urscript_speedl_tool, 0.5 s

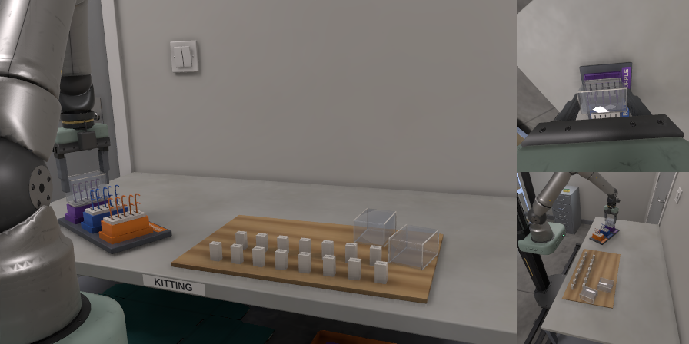R -384 265 1089, 0 100 0, 75 0 67, 77. Base. Camera 359, -1 23 97, 100 5 0

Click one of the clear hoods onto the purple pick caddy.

speedl(in_tool([0.000, 0.000, 0.011, 0.00, -0.01, 0.01]), a=5)
rq_move(84)
set_base([0.000, 0.000, 0.000])
